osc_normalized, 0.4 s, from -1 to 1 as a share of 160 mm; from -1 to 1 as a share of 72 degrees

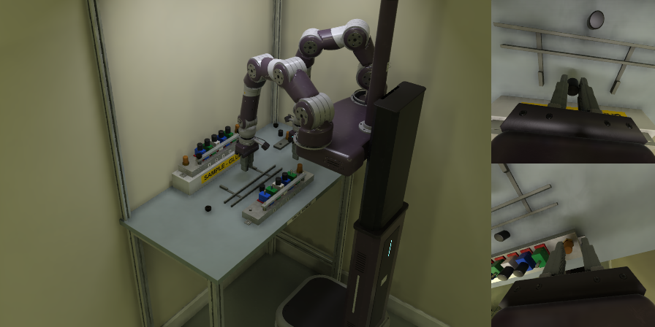R 286 -80 102, -1 0 -100, -13 -99 0, 33. L 434 86 66, 2 -1 -100, 5 100 -1, 23. Base. Camera -790 1575 1382, 53 -64 -56, -77 -64 0

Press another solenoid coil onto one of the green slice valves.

[0.357, -0.360, 0.004, -0.001, 0.002, -0.226, 0.17, -0.516, 0.170, 0.220, 0.000, 0.005, 0.023, 0.99, 0.000, 0.000, 0.000]
